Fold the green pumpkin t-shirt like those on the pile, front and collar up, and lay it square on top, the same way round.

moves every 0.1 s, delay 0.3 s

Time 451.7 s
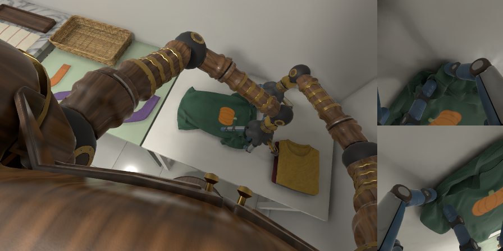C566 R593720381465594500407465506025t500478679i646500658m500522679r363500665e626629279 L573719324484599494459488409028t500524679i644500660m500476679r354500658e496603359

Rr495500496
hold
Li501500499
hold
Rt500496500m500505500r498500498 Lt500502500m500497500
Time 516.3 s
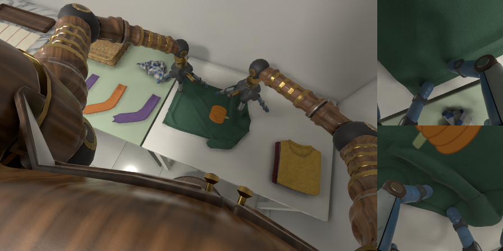C566 R572719382500600500537500593044t500468679i646500658m500532679r356500659e620623292 L487723417500600500490500400043t500532679i646500658m500469679r354500657e415591372

hold
hold
R501499499 L501498498
R502498499
hold
L500499499
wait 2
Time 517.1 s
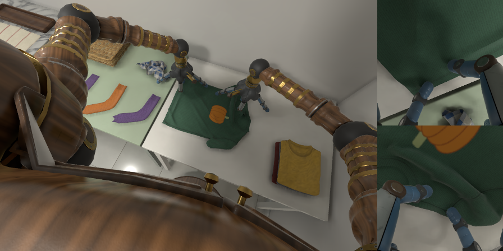C566 R572718383500600500537500593044t500468679i646500658m500532679r356500659e620623292 L487723417500600500490500400043t500532679i646500658m500469679r354500657e415591372

hold
L500501499
L501502499
L501502498
L501502498
L500502498
L500501499
L500501499
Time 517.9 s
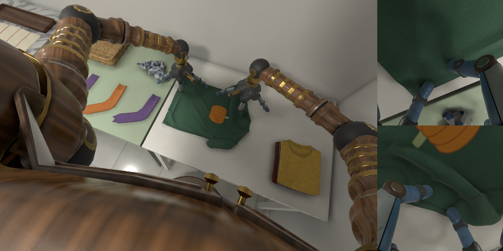C566 R572718383500600500537500593044t500468679i646500658m500532679r356500659e620623292 L487724417500600500490500400043t500532679i646500658m500469679r354500657e415591372

Lt500495500m500505500
hold
Lt500495500m500505500
L500502498t500495500m500505500
Lt500495500m500505500
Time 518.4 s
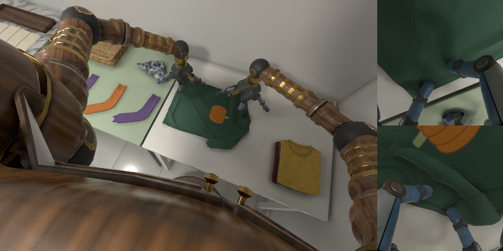C566 R572718383500600500537500593044t500468679i646500658m500532679r356500659e620623293 L487725417500600500490500400038t500529679i646500658m500471679r354500657e416592372

L500501499t500495500m500504500
Lt500496500m500504500
Lt500496500m500504500
Lt500496500m500504500
Lt500496500m500504500
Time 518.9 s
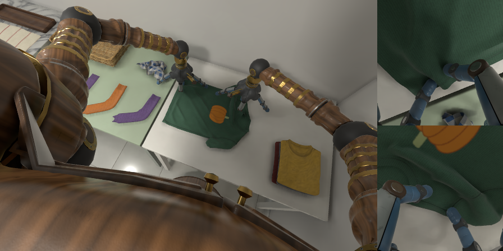C566 R572718383500600500537500593044t500468679i646500658m500532679r356500659e620623293 L487725417500600500490500400022t500521679i646500658m500478678r354500657e416592372

L500502498t500496501m500504501
Lt500496501m500504501
L500501499t500496500m500504500
R500500499 Lt500495500m500505500
L500502499t500495500m500505500
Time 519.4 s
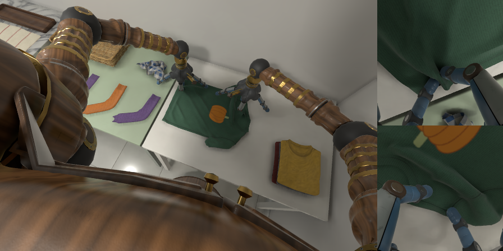C566 R572718383500600500537500593044t500468679i646500658m500532679r356500659e620623293 L487725417500600500490500400009t500514679i646500658m500485679r354500657e416592372

Lt500497500m500505500
Lt500495497m500507496r501500501
L500502498t500484491i494500505m500521487r503500503
Lt500476484i492500506m500532476r506500505
Lt500474482i492500506m500535473r508500506
L500501499i492500506r508500506
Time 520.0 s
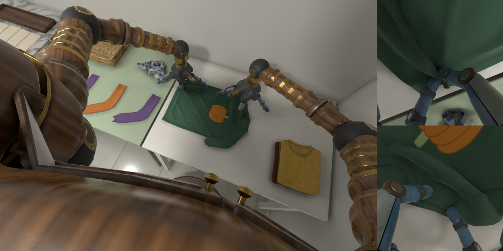C566 R572718383500600500537500593044t500468679i646500658m500532679r356500659e620623293 L487724417500600500490500400001t500510680i646500658m500490680r354500657e416592372

Li492500506r508500506
Li492500505r508500505
Li492500505r508500505
L500502499i492500505r508500505
Li492500505r507500504
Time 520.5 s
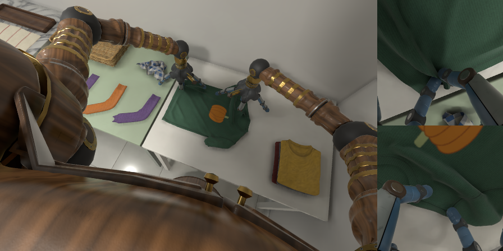C566 R572718383500600500537500593044t500468679i646500658m500532679r356500659e620623293 L487725417500600500490500400000t500509679i635500666m500490679r363500665e416592372

L500501499i491500504r507500504
Li492500504r507500504
Lr506500503
Lr506500503
Li498500501
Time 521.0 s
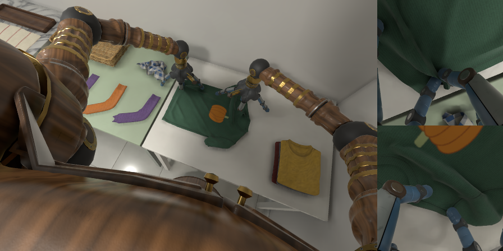C566 R572718383500600500537500593044t500468679i646500658m500532679r356500659e620623293 L487725417500600500490500400000t500509679i623500674m500490679r375500672e416592372

hold
L500502499
hold
hold
L500501499
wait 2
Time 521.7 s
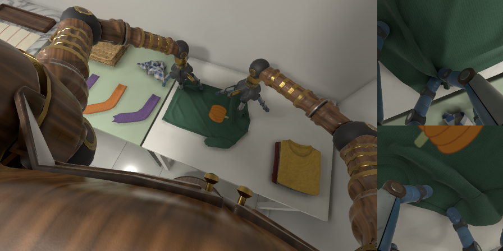C566 R572718383500600500537500593044t500468679i646500658m500532679r356500659e620623293 L487725417500600500490500400000t500509679i616500677m500490679r384500677e416592372

R501504498
R501508496
R501511496
R501510497
R501506497
R500501498500500499500
hold
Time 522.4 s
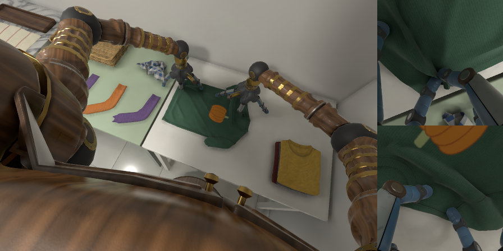C566 R572722382500600500537500593044t500468679i646500658m500532679r356500659e619625292 L487725417500600500490500400000t500509679i616500677m500490679r384500677e416592372

R500499499
hold
R501500499
R500501499
R500501499
R500501499
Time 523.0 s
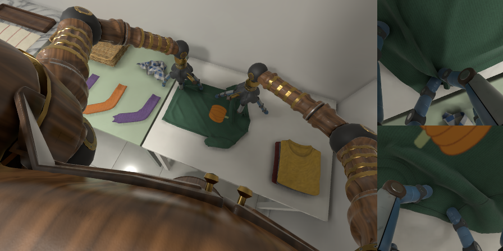C566 R572723382501600500537500593044t500468679i646500658m500532679r356500659e619625292 L487725417500600500490500400000t500509679i616500677m500490679r384500677e416592372

R500501499
R500501499
R500501499
R501501499
R503501498
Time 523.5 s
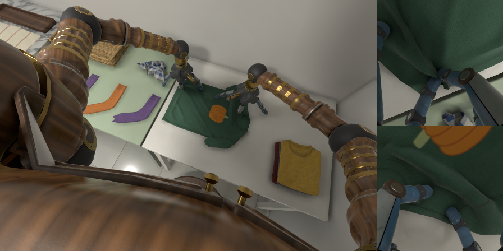C566 R572724382501600500537500593044t500468679i646500658m500532679r356500659e618626292 L487725417500600500490500400000t500509679i616500677m500490679r384500677e416592372

R506501496
R507501496
R507501496
R507501496
R508501496m499501500
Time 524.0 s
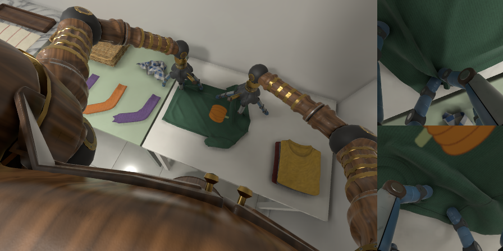C566 R574725381500600500537500593043t500469679i646500658m501531679r356500659e619626291 L488725417500600500490500400000t500509679i616500677m500490679r384500677e416592372

R508501496
R508501496m498502501
R508501496
R508501496t500499501
R507501496
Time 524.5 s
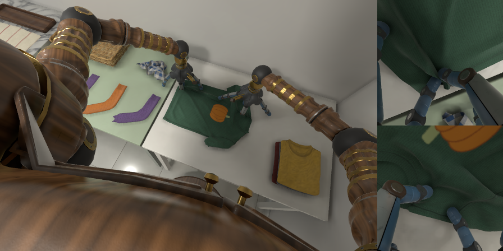C566 R577725380500600500537500593043t500469678i646500658m501531678r356500659e621626289 L488725417500600500490500400000t500509679i615500677m500490679r384500677e416592372

R507502495
R508501495t500498501
R508501496
R505501497
hold
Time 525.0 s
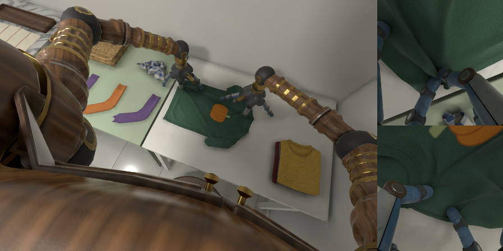C566 R581725378500600500537500593043t500469679i646500658m500532679r356500659e623627287 L488725417500600500490500400000t500509679i615500677m500490679r384500677e416592372

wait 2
R501502498500500500500m498501500
R500502499
R500503499t500497501
R499503499
Rt500504500m500496500r498500498
hold
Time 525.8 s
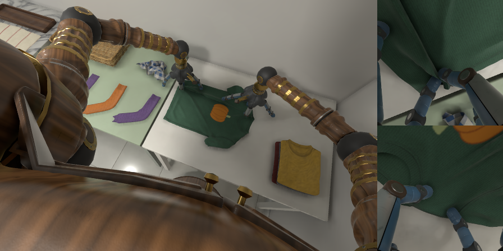C566 R582725378500600500537500593044t500469679i646500658m500532679r356500659e624627286 L488725417500600500490500400000t500509679i615500677m500490679r384500677e416592372

Rt500505500m501496500
Rt500504500m501496500
Rt500504500m500496500
Rt500504501m500496501
Rt500504501m500496501
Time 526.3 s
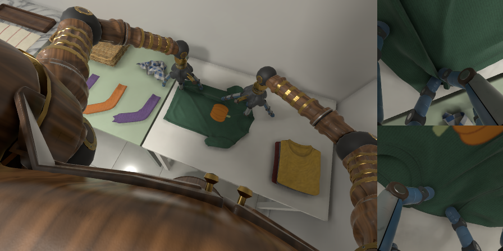C566 R582725378500600500537500593035t500473678i646500658m500528678r357500660e623627286 L488725417500600500490500400000t500509679i615500677m500490679r384500677e416593372

R501503498t500504500m500496500
Rt500505500m500495500
Rt500504500m499495500
R500503499t500504501
Rt500504501m499496501
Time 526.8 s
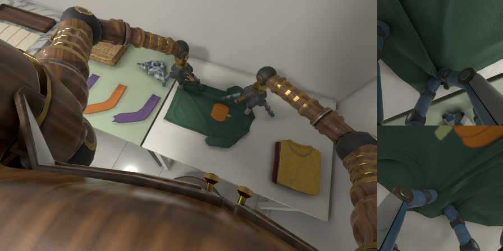C566 R582725378500600500537500593023t500480679i646500658m500523679r357500660e623627286 L488725417500600500490500400000t500509679i615500677m500490679r384500677e416593372

Rt500504501m500496501
R501504498t500504500m500496500
R501504498t500505500m500495500
Rt500499500m499495500
R501503498t500504498m499494497r498500498
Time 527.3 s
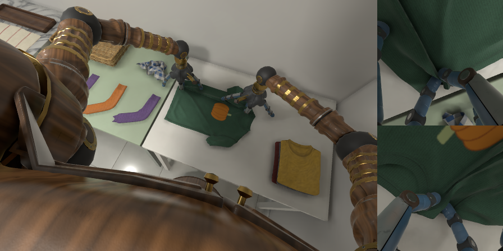C566 R581725378500600500537500593007t500488679i646500658m500515679r357500660e623627287 L488725417500600500490500400000t500509679i615500677m500490679r384500677e416593372

Rt500514492i494500505m499480488r501500501
Rt500523486i492500506m499470478r504500504
Rt500525483i492500506m499466474r507500506
Ri492500506r509500507
Ri492500506r508500506
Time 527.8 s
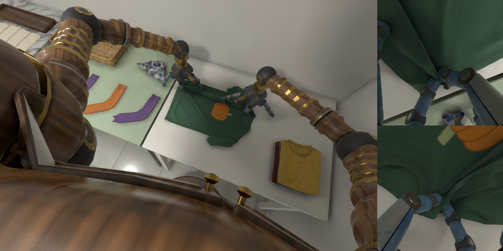C566 R582725378500600500537500593002t500490679i646500658m501511679r357500660e623627286 L488725417500600500490500400000t500509679i615500677m500490679r384500677e416593372

R501504498i492500505r506500504
Ri492500505
Ri492500505r504500502
Ri492500505r505500503
Ri491500504r506500504
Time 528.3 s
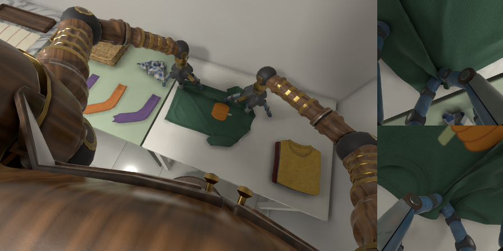C566 R582725378500600500537500593000t500491679i631500668m501511679r369500669e624627286 L488725417500600500490500400000t500509679i615500677m500490679r384500677e416593372

Ri492500504r506500503
Ri494500503r503500502
Rr502500501
Rr502500501
R501503498r501500500
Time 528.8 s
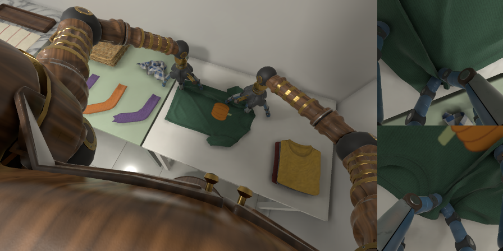C566 R582725378500600500537500593000t500491679i620500675m501511679r375500673e624627286 L488725417500600500490500400000t500509679i615500677m500490679r384500677e416593372

Rr501500500
Rr502500500
R501504498r503500501
Rr504500502
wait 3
Rr501500500
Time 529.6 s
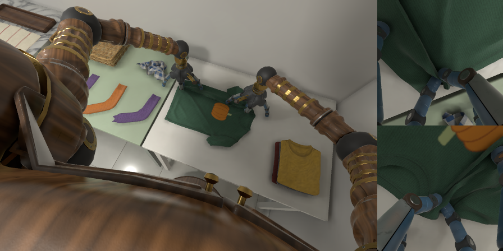C566 R582725378500600500537500593000t500491679i616500677m501511679r383500676e624627286 L488725417500600500490500400000t500509679i615500677m500490679r384500677e416593372

R501501498 L500498499500501500500
R500496499 L500493499500502500500
R500488499 L500487499501504500500
R500481499 L501480498501505500500
R500478499 L501477498500505500500
R500478499 L501477498500506500500e501487504
R501480500 L501481498500505500500
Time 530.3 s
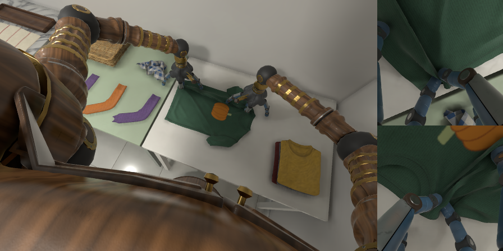C566 R581723378500600500537500593000t500491679i616500677m501511679r385500677e624626285 L487722417500600500487500401000t500509679i615500677m500490679r384500677e414590371

R500484500 L501484499500504500500
R500490499e501493506 L501489499499503500500
R500495499
hold
hold
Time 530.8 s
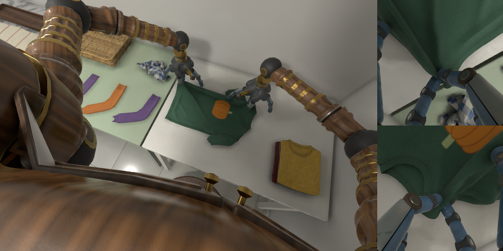C566 R581712378500600500537500593000t500491679i616500677m501511678r385500677e627623286 L488711416500600501477501403000t500509679i615500677m500490679r384500677e411583373

hold
hold
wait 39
R501484499502500499500 L502484499503501500500
R501469499504500499500 L503470499505502499500e495481502
R502463499505500498500 L503464499505503499500e492475501
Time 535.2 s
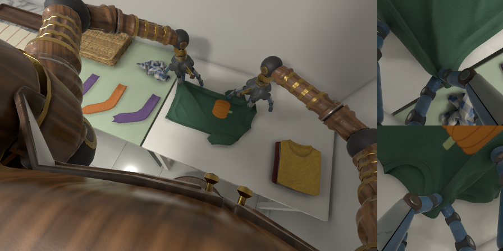C566 R581711378500600500537500593000t500491679i616500677m501511678r385500677e628622286 L488710416500600500476500403000t500509679i615500677m500490679r384500677e411583373

R503465500505500498500 L503465498504503499500e495479501
R503466501504500498500 L504466500504502498500e494479500
R503467502504500498500 L504467502504502498500
R503468503504500499500e508487502 L503468502505502498500
R503468503504500499500e507485502 L503467503505502498500
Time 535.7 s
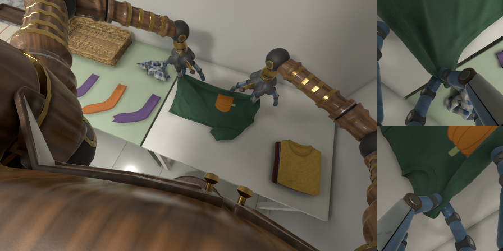C566 R582695379503600508537492593000t500491679i616500677m501511678r385500677e633618284 L489695417502600508473508404000t500509679i615500677m500490679r384500677e407572373

R503467502505500498500e506486502 L503467502505501499500
R503468502505500498500e506488502 L504467502505501499500
R505467504505500498500e506487503 L505467504505502498500
R505467505505500498500e505486504 L504467505505502498500
R505467507506500498500e505485504 L505467507505501498500
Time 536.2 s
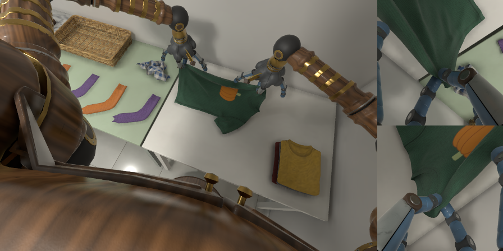C566 R583677381506598516537482591000t500491679i616500677m501511678r385500677e638611284 L491677419506598517470518406000t500509679i615500677m500490679r384500677e402560371

R505468507506500498500 L506467507506501498500
R506468508505500497500 L506468507506501498500
R506469508505500497500 L505469507505501498500e500485498
R505472507505500498500 L505472508505501498500
R505474507505500499500 L505474507505501499500
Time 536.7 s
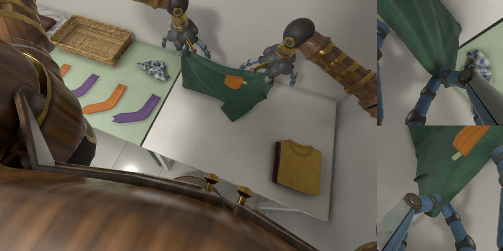C566 R586659386510596526536472589000t500491679i616500677m501511679r385500677e642603284 L494659423510596527469529410000t500509679i615500677m500490679r384500677e399549369

R504478507504500499500 L505478506504500499500
R504481506503500498500e502487505 L505480506503500498500
R504482505503500498500 L504482506503500499500
R504484505503500499500 L504483505503500499500e506492501
R504486505 L504486504502500499500
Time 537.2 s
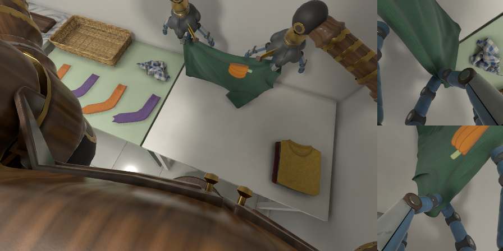C566 R589646391513593534535464586000t500492679i616500677m501511679r385500677e643597286 L497646428513593534469537412000t500509679i615500677m500490679r384500677e397542367

R504488504502500499500 L503488504502500499500
R502493501 L502492502
R500497499501500500500
hold
hold
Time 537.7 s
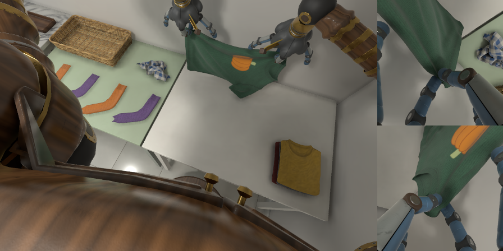C566 R591638394515591538534459585000t500492679i616500677m501511679r385500677e644592287 L499638432515591538470541414000t500509679i615500677m500490679r384500677e397538367

hold
hold
hold
hold
hold
